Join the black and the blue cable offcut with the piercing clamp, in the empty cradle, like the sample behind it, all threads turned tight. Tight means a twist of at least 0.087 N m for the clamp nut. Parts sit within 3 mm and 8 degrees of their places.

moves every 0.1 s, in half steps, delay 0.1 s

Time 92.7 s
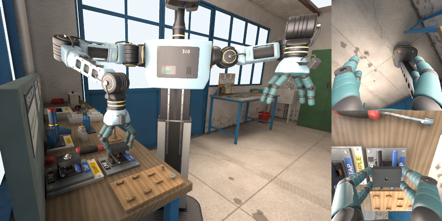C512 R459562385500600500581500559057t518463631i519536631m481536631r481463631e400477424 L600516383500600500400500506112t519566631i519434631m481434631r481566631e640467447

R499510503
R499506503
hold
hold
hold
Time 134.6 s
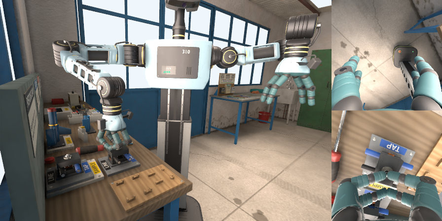C512 R456565382500600500578500437000t519492609i519508609m481505607r481494607e399482426 L600516383500600500400500506112t519566631i519434631m481434631r481566631e640467447

R492500527500660500500e488504518
R497502528500660500500
R501502528500658500500
R508500527500658500500
R513500525500658500500e501510502
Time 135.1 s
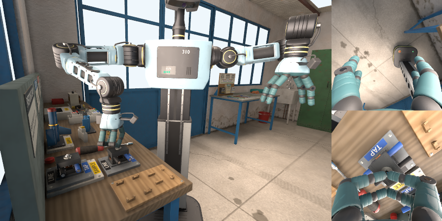C512 R454565386500600500481500402000t519492609i519508609m481505607r481494607e397483430 L599516383500600500400500506112t519566631i519434631m481434631r481566631e640467447

R518500521500658500500e503508497
R521502517500658500500e504510494
R523502512499660498500e509512490
R523502507499652498500
R517500504500612500500
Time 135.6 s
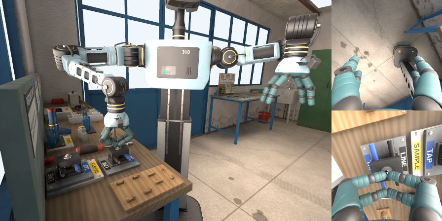C512 R458565390500600500405500469000t519492609i519508609m481505607r481494607e397485430 L600516383500600500400500506112t519566631i519434631m481434631r481566631e640467448

R510500502
R503500503500528500500
hold
hold
hold
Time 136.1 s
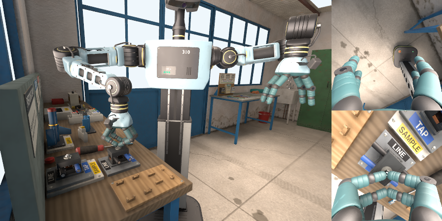C512 R460565390500600499402500518000t519492609i519508609m481505607r481494607e398487429 L600516383500600500400500506112t519566631i519434631m481434631r481566631e640467448

hold
R499500503500494500500t500505496i500492494m500495496r500505496
R497500503500484500500t500502499i500497498m500498499r500502499
R491500504500450500500t500499500i500501500m500501500r500499500
R486500502500414500500t500496500i500504500m500503500r500497500
R479500498500380500500t500494500i500506500m500505500r500495500e494488507
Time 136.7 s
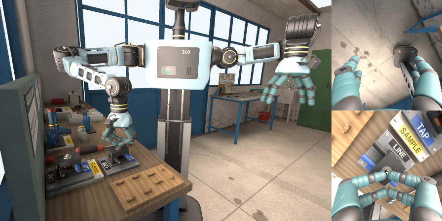C512 R459565390500600499400500510001t519492609i519509609m481506608r481494608e397487429 L600516383500600500400500506112t519566631i519434631m481434631r481566631e640467448

R478500494500356500500t500494500i500507500m500507500r500493500e497486503
R477500488500344500500i500504500m500506501r500494501e495486504
R480500485500336500500e498490501
R483500481500334500500e502488495
R489500479500334500500e506490489
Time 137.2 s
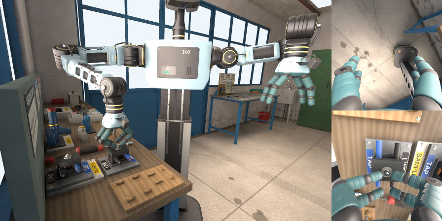C512 R456565388500600500432500426014t519485609i519515609m481514608r481486608e396484430 L600516383500600500400500506112t519566631i519434631m481434631r481566631e640467447

R494498476500334500500e510488483
R500498476498334501500
R505498476498334501500
R510500478498334501500
R516500482500334500500e518492472
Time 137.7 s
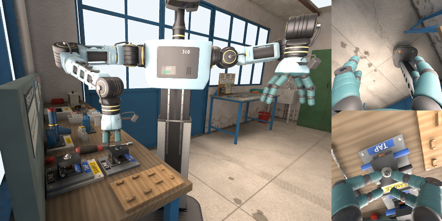C512 R455565384501600500537500407014t519485609i519515609m481514609r481486609e398483428 L600516383500600500400500506112t519566631i519434631m481434631r481566631e640467447

R520498487500334500500e518488472
R523498492500334500500
R525498498498334501500
R526500504498334501500
R526498508498334501500e515490480
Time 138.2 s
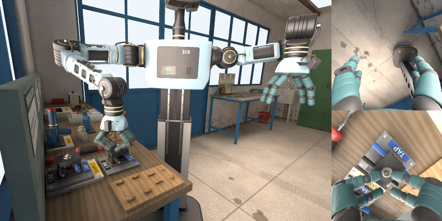C512 R459565381501600500600499493014t519485609i519515609m481514609r481486609e401481423 L600516383500600500400500506112t519566631i519434631m481434631r481566631e640467447

R522498515500334500500
R519498518500334500500
R514500522500334500500
R509500525498334501500e503490497
R503500527498334501500e500486500
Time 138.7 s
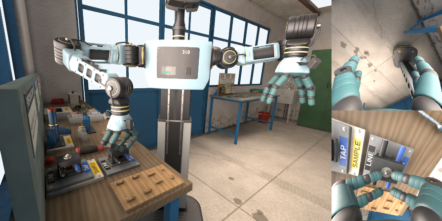C512 R463565383501600500550500587014t519485609i519515609m481514609r481486609e403480421 L600516383500600500400500506112t519566631i519434631m481434631r481566631e640467448

R499500527500342500500
R498500521500384500500
R497498512500432500500
hold
hold
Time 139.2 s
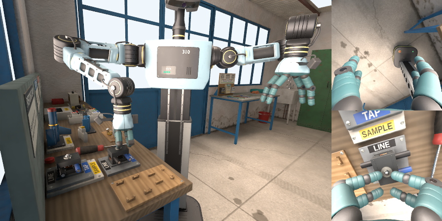C512 R463565387501600500461501592014t519485609i519515609m481514609r481486609e402478421 L600516383500600500400500506112t519566631i519434631m481434631r481566631e640467447

hold
hold
R499500503500502500500t500505500i500495500m500495501r500505501
R501500502500504500500
R501500502500512500500t500505500i500495500m500495500r500505500
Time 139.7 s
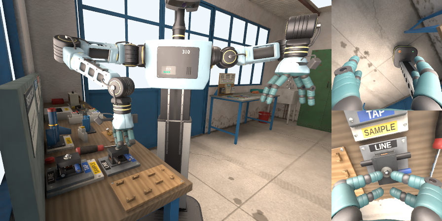C512 R463565387500600500457500590010t519487609i519513609m481512609r481488609e402478422 L600516383500600500400500506112t519566631i519434631m481434631r481566631e640467447

R502500499500522500500t500505500i500495500m500495500r500505500
R502500495500550500500t500505500i500495500m500495500r500505500
R501500488500580500500t500500499i500495500m500495500r500505500
R497502484500614500500t500502498i500496497m500497497r500503497e504504494
R496502480500640500500t500504497i500495496m500496496r500504496
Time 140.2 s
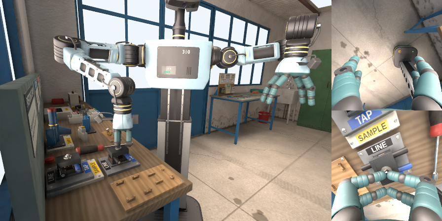C512 R464565386500600500485500599001t519491610i519508610m481506610r481493610e403478421 L600516383500600500400500506112t519566631i519434631m481434631r481566631e640467447

R490502478500656500500t500506497i500495496m500495495r500505495
R487502480500664500500i500494496m500494496r500505496
R480502485499666498500i500493495m500494496r500506496e496510506
R477502488499666498500t500506496i500492494m500494495e491504510
R473502494499666498500m500493495r500507495
